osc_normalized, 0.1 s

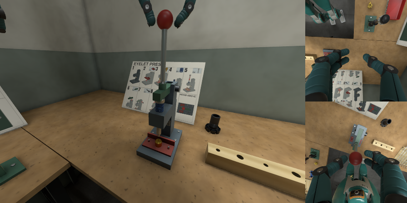R 455 41 361, 0 1 -100, 13 -99 -1, 40, tips 0 -30 145, 12 27 146, -12 27 147. L 337 328 338, 1 -2 -100, 25 97 -1, 33, tips 0 25 145, 12 -24 147, -12 -25 147. Base. Head 11 23. Camera 194 18 282, 90 17 -39, 19 -98 0

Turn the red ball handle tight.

[-0.003, 0.001, 0.001, -0.004, -0.001, 0.342, 0.37, 0.000, 0.000, 0.000, 0.000, 0.000, 0.000, 0.000, 0.000, 0.000, 0.000, 0.000, 0.000, 0.000, 0.000, 0.000, 0.48, 0.000, 0.000, 0.000, 0.000, 0.000, 0.000, 0.000, 0.000, 0.000, 0.000, 0.000, 0.000, 0.000, 0.000]
